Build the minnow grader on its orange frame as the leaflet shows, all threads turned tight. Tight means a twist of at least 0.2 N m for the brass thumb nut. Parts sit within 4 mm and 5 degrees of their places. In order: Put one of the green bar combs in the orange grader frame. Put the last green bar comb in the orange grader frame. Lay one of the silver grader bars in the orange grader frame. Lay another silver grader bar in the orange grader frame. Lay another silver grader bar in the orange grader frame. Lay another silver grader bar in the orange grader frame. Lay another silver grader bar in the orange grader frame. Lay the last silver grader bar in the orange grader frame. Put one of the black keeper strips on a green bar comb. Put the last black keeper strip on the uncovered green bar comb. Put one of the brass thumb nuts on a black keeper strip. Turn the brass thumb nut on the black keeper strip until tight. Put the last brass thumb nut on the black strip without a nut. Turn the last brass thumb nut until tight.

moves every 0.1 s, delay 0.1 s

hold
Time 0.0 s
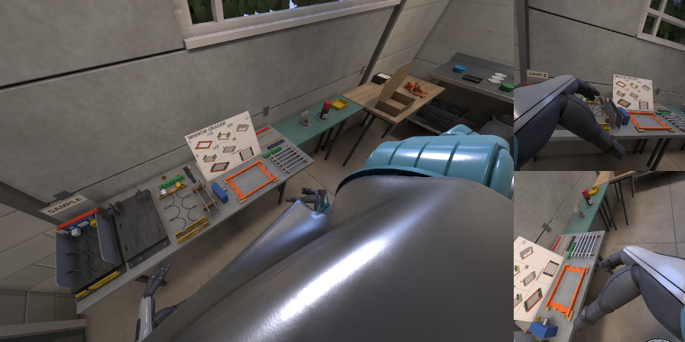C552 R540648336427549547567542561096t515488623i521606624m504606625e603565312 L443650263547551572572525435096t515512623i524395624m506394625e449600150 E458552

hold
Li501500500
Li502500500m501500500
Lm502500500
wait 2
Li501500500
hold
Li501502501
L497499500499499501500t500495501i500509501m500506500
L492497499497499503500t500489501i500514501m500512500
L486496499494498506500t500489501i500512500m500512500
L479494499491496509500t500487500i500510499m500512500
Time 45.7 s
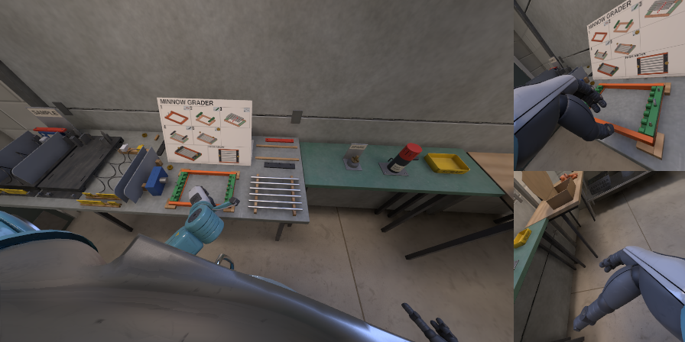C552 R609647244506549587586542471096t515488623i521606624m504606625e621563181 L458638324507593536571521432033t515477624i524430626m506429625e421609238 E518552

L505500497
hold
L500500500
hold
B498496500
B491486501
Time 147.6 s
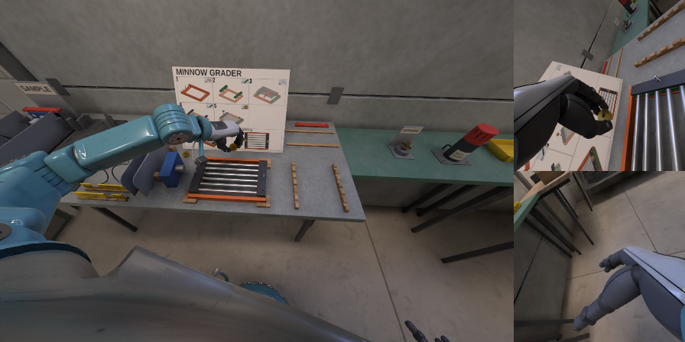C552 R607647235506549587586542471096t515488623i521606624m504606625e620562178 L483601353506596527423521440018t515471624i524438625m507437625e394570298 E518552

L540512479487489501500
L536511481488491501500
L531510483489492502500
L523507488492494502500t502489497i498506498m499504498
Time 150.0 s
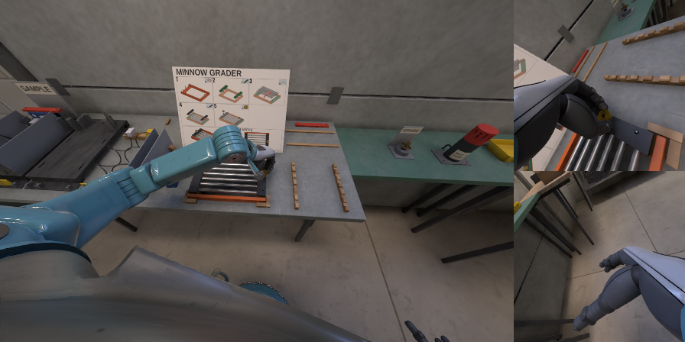C552 R607647235506549587586542471096t515488623i521606624m504606625e620562178 L506616339505600498438502422019t515471624i524438625m506437625e420587303 E518552

L500502500500510501500i499509497
L500501500500520501500e489487506
L500501500500529500500t501485496
L499501500500535500500
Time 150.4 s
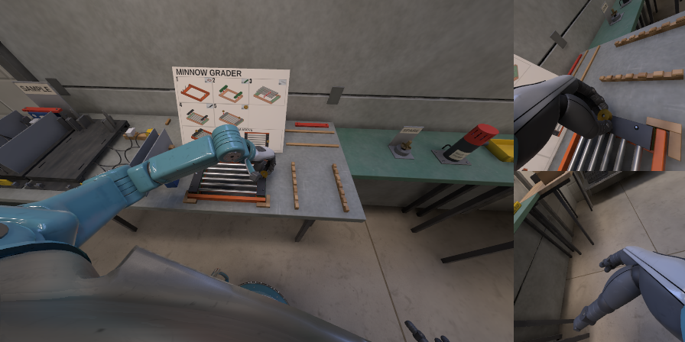C552 R606647235506549587586542471096t515488623i521606624m504606625e620562178 L506618339504600498427501432018t515471624i524438625m506437625e418585304 E518552

L500501500500540500500
L500501500500543500500
L499501500500544500500
L499501500500544500500
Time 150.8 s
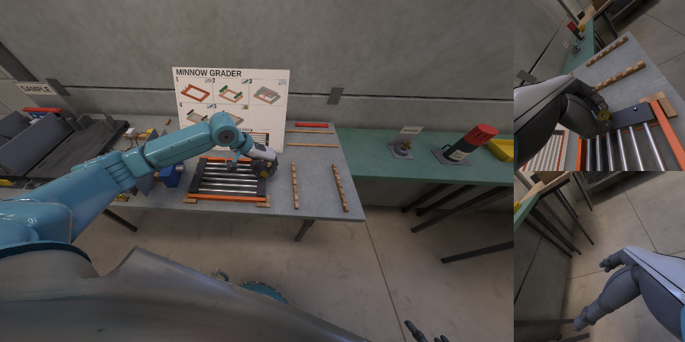C552 R607647235506549587586542471096t515488623i521606624m504606625e620562178 L506618339502600497402501481018t515471624i524438625m506437625e417578309 E518552

L500501500500543500500
L500501499500539500500
L500501499500533500500
L500501499500526501500
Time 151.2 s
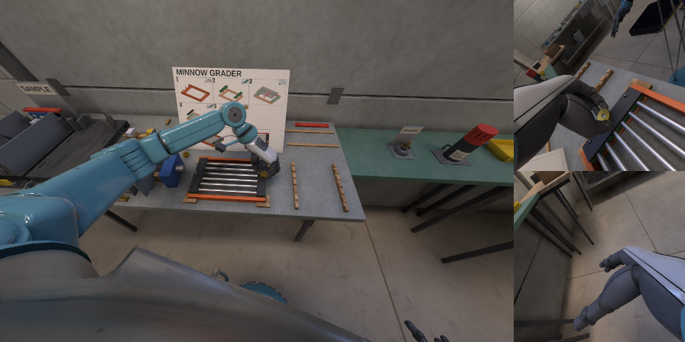C552 R606647235506549587586542471096t515488623i521606624m504606625e620562178 L506618339500600496409502541018t515471624i524438625m506437625e427574314 E518552

L500500500500516501500
hold
hold
hold
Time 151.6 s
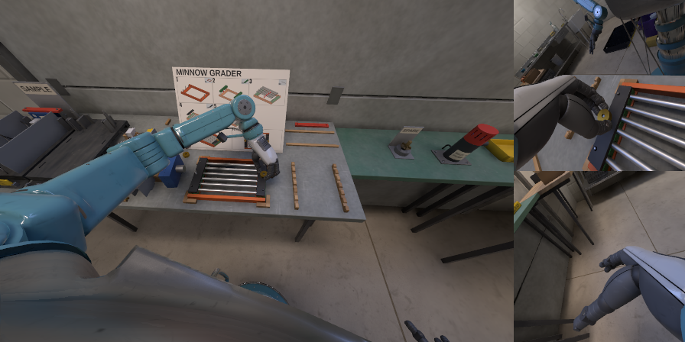C552 R606647235506549587586542471096t515488623i521606624m504606625e620562178 L506618339499600496422501562018t515471624i524438625m506437625e434573316 E518552

Lt501493499i499505499m500504499
Lt500499500i500501500m500501500
L499501500t500501500i500499500m500499500
L499501500t500501500i500498500m500498500
Lt500502500i500498500m500497500
Lt500503500i500497500m500497500
Lt500508500i500491500m500491500
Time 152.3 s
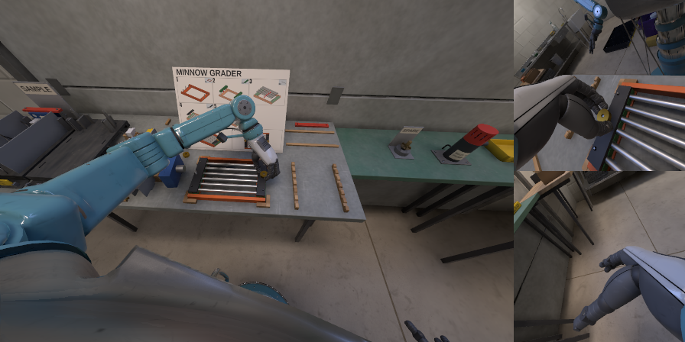C552 R607647235506549587586542471096t515488623i521606624m504606625e620562178 L506618339498600496422501562023t515473624i525436626m506434626e434573316 E518552

Lt500508500i500489500m500490500
Li499491500
hold
hold
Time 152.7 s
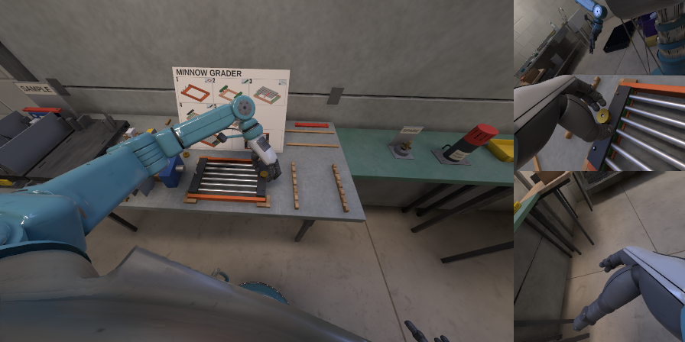C552 R607647235506549587586542471096t515488623i521606624m504606625e620562178 L506618339498600496422501562040t515481624i524426626m506425626e434573316 E518552

hold
L501500499
L502500499
L503500498
L504500497
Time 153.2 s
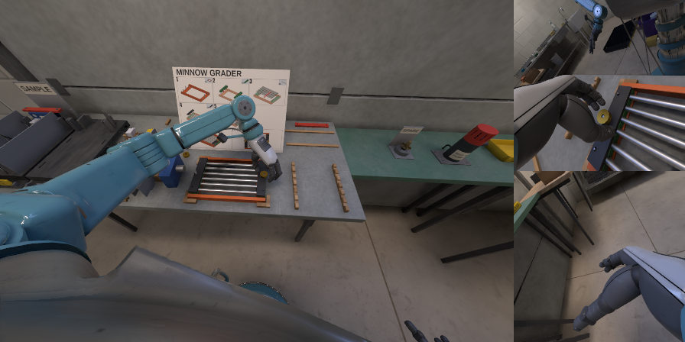C552 R607647235506549587586542471096t515488623i521606624m504606625e620562178 L506618338498600496422501562042t515482624i524425626m506424626e434573316 E518552

L505500496
L506500496
L507500498
L509500501500498500500
